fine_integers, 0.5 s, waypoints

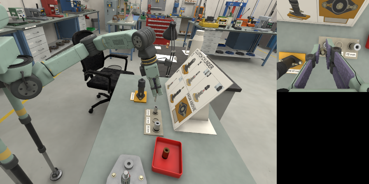R 780 -194 133, 31 -12 -94, -35 -94 0, 13. Camera 479 -664 485, 34 76 -55, 93 -36 6
78036,-19354,13282,29880,-5452,5126,1293

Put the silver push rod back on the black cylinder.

76673,-5088,20128,29664,-6501,4570,0
